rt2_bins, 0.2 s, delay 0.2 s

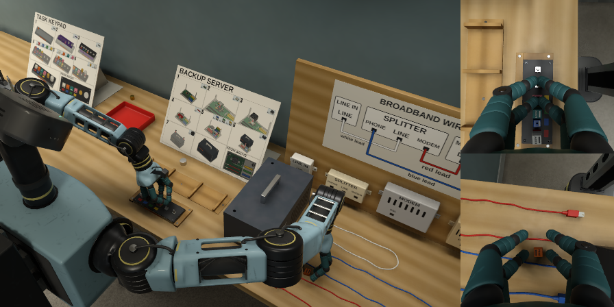R 424 -474 842, -41 -4 -91, -12 99 1, 26, tips 19 -21 131, 19 21 131, -19 21 131, -19 -22 131. L 400 18 854, 1 -40 -92, -100 0 -1, 0, tips 19 7 131, 19 -6 131, -19 -5 130, -19 8 130. Base. Camera -215 -634 1872, 61 39 -69, 54 -84 0

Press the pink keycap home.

0 128 128 128 128 128 128 195 128 128 128 128 128 128 128 128 128 128 128 128 128 128 131 128 128 128 255 128 129 128 128 128 128 128 128 128 128 128 128 128 128 128
